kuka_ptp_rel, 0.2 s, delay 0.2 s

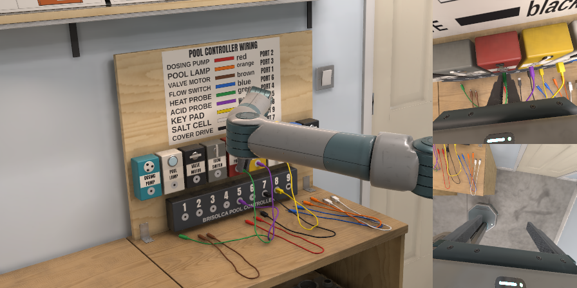R joints -9 135 42 93 -41 108 -147, 423 -378 560, 0 0 -100, 0 -100 0, 128. L joints 95 33 -91 79 77 -76 48, 808 222 181, 39 0 -92, 0 -100 0, 11. Torso joints 664. Base. Camera -643 1184 783, 82 -49 -29, -53 -85 -5

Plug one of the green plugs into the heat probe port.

R: PTP_REL {A1 -0.21, A2 0.09, A3 -0.01, A4 -0.16, A5 -0.04, A6 -0.05, A7 -0.11}
L: PTP_REL {A1 -0.11, A2 -0.35, A3 0.09, A4 -0.80, A5 0.09, A6 0.06, A7 -0.47}
L: GRIP(0.0)
SET_base({forward -0.4, left 0.0, turn_left 0.04})
